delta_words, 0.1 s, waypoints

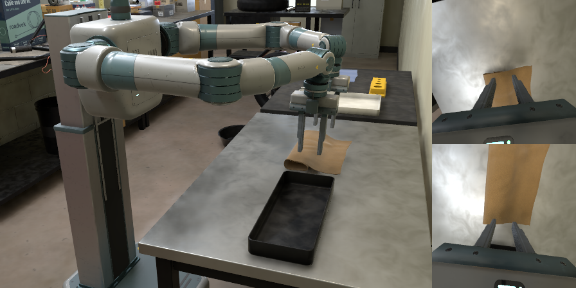R 265 516 1233, -3 100 1, 93 4 -38, 46. L 357 517 1462, -4 100 1, 93 4 -37, 46. Base. Camera 584, -1 37 93, 100 2 0

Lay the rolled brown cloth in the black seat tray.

R down 6 tipright 1 L right 1 down 5 away 1 tipright 1 close 1 B501500500
